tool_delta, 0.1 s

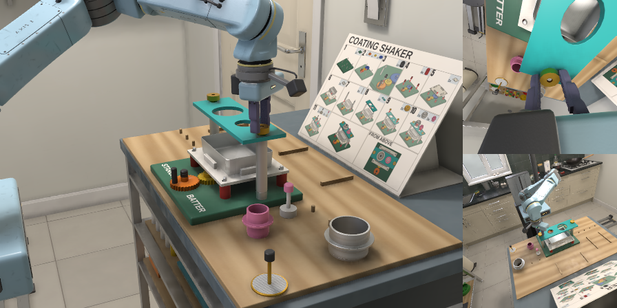R 39 323 925, 2 100 -2, 51 1 86, 28. Camera 1367, -1 38 93, 100 2 0

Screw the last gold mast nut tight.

R502504501500501501540
